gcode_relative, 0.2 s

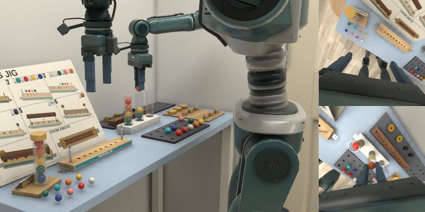R 414 -350 156, 0 0 -100, 62 -79 0, 20. L 399 122 250, 0 0 -100, 0 -100 0, 110. Base. Camera 48 1101 431, 19 -95 -23, -98 -20 0

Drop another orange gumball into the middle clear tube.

T1 G91 G1 X0.2 Y-0.8 Z-5.3 A0.0 B0.0 C0.0 S17.3
